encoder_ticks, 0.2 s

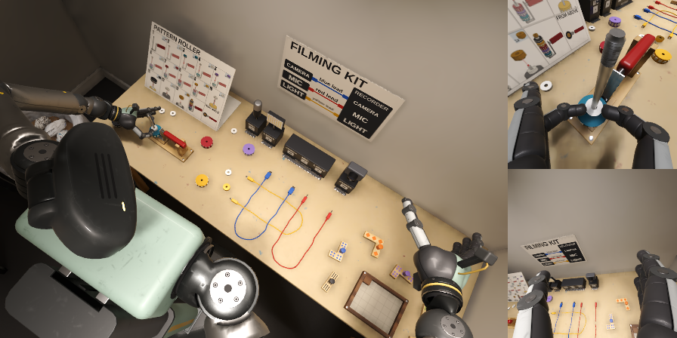R joints 87 133 -58 128 -41 20 -154, 399 -535 601, 92 9 -39, 2 -98 -19, 126, tips 0 -75 145, 23 74 147, 0 74 147, -23 74 147. L joints 61 79 -116 88 2 31 142, 453 400 69, 42 -64 -64, -83 -55 1, 19, tips 0 21 129, 23 -85 143, 0 -15 131, -23 -85 143. Torso joints 857. Base. Camera 64 -264 1217, 36 17 -92, 52 -86 4
3038,3557,1388,3504,1578,2273,292,126,0,-75,145,23,74,147,0,74,147,-23,74,147,2739,2942,727,3050,2070,2405,3665,19,0,21,129,23,-85,143,0,-15,131,-23,-85,143,857,0,0,2048

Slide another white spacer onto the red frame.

3037,3556,1392,3503,1576,2275,294,126,0,-75,145,23,74,147,0,74,147,-23,74,147,2738,2922,701,3029,2107,2408,3679,19,0,22,129,23,-84,143,0,-16,131,-23,-84,143,856,0,0,2048
